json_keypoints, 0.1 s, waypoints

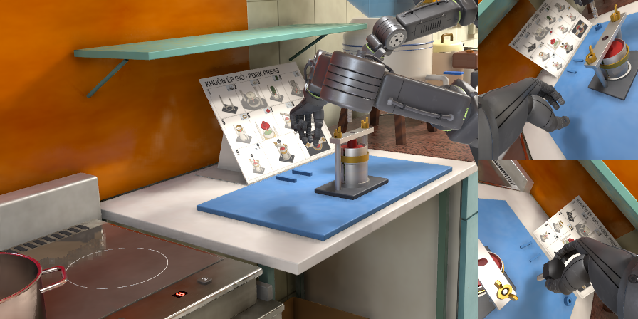R 548 -84 237, 4 1 -100, 96 29 4, 35, tips 13 16 104, 20 63 105, 6 64 105, -9 35 47, -18 35 43. L 475 206 186, -1 0 -100, -91 41 1, 21, tips 12 -22 105, 20 -56 105, 5 -56 105, -8 -34 56, -18 -33 50. Base. Camera -406 1464 533, 64 -73 -24, -76 -65 -5
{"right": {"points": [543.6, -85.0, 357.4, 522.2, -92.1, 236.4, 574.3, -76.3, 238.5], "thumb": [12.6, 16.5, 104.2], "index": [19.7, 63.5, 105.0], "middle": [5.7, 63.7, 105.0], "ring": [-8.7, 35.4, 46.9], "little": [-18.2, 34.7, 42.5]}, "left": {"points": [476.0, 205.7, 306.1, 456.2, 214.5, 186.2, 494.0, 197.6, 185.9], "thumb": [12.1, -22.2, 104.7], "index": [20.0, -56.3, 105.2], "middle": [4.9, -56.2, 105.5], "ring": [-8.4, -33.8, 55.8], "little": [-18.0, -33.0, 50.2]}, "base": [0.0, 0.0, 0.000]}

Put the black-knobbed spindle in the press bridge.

{"right": {"points": [511.8, -35.2, 367.5, 496.3, -40.3, 246.9, 534.8, -28.3, 248.2], "thumb": [13.5, 26.7, 102.2], "index": [19.1, 57.5, 104.1], "middle": [5.4, 57.4, 103.0], "ring": [-8.5, 35.1, 47.0], "little": [-17.9, 34.7, 42.4]}, "left": {"points": [475.8, 205.2, 306.2, 456.2, 213.9, 186.4, 493.8, 197.2, 186.1], "thumb": [12.0, -22.3, 104.6], "index": [20.5, -55.0, 105.1], "middle": [4.9, -56.3, 105.5], "ring": [-8.4, -33.8, 56.4], "little": [-17.8, -33.0, 50.7]}, "base": [0.0, -0.1, 0.000]}
